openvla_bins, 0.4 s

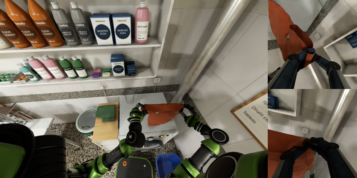R 373 128 652, 1 -63 78, 95 -24 -20, 0, tips 0 -9 143, 12 3 146, -12 2 145. L 69 125 634, 44 -28 86, -55 -84 1, 0, tips 0 2 144, 12 -1 147, -12 -5 147. Base. Head 5 48. Camera 1823, 0 -67 -74

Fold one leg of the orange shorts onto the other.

128 128 128 128 128 128 0 128 128 128 128 128 128 128 128 128 128 128 128 128 128 128 0 128 128 128 128 128 128 128 128 128 128 128 128 128 128
